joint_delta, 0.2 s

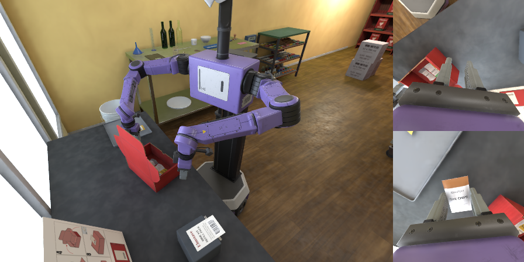R joints 82 56 79 99 -72 -88 34, 503 -269 43, 0 0 -100, -58 81 0, 51. L joints 103 42 67 93 -50 -81 16, 538 164 137, -1 -18 -98, 79 60 -12, 32. Torso joints 765. Base. Camera 908 563 763, -60 -52 -61, -65 76 -2

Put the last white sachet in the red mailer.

R576509506527583419538496 L500500500499500500499500 B500500500
